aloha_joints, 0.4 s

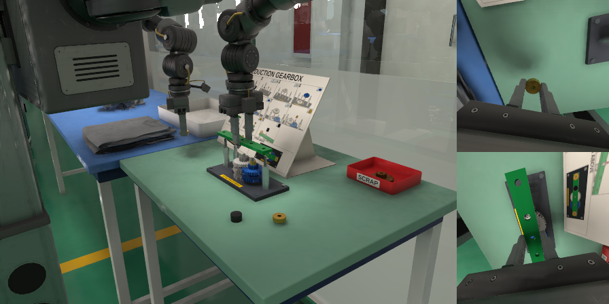R joints 96 4 -114 105 -65 0 -75, 442 -45 927, -1 0 -100, 100 -9 -1, 30. L joints 91 34 -116 120 -67 -12 144, 422 234 893, 0 0 -100, -49 -87 0, 28. Torso joints 797. Base. Camera -143 -775 1220, 56 76 -33, 80 -60 -5
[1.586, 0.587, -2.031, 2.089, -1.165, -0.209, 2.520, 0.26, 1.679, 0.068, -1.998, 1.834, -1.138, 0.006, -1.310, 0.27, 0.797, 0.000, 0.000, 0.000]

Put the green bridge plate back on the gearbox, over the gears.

[1.586, 0.587, -2.031, 2.087, -1.164, -0.207, 2.518, 0.00, 1.671, 0.066, -2.005, 1.814, -1.133, -0.002, -1.326, 0.01, 0.797, 0.000, 0.000, 0.000]
